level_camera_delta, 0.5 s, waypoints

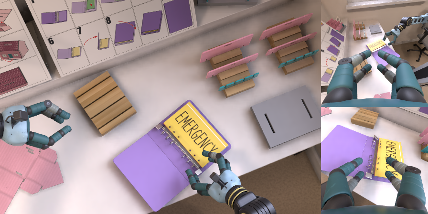R 119 1252 174, -54 58 61, 66 -15 74, 50, tips 18 -33 131, 19 33 131, -19 34 131, -19 -33 131. L -216 1005 233, 84 52 14, 15 3 -99, 13, tips 18 14 131, 19 -15 131, -19 -15 131, -19 14 131. Base. Camera 1310, 1 96 26, 100 -1 0

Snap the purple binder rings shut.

R496524502500500500501t500500500i500501500m500500500r500500500 L500500500500500500499t500499499i500500499m500500500r500500500 B500500500
